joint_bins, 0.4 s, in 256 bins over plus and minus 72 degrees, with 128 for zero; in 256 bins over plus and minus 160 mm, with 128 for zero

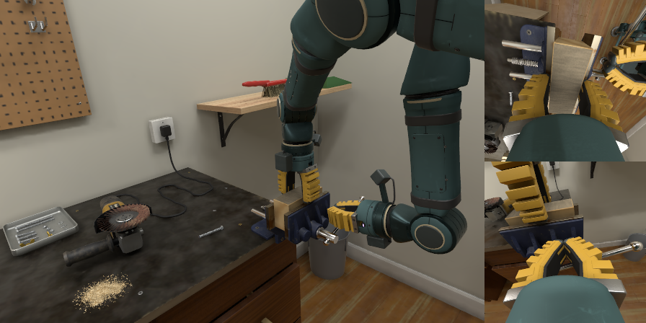R joints -26 75 -18 121 20 -86 1, 568 -58 887, 98 0 -21, 0 -100 0, 0. L joints -10 67 12 69 -38 56 -50, 645 -19 928, 0 0 -100, -100 0 0, 42. Torso joints 161. Camera 242 464 1225, 73 -60 -32, -65 -75 -9

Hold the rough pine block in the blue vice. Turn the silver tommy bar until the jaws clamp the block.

134 138 126 121 124 124 131 0 128 128 128 128 128 128 128 96 128
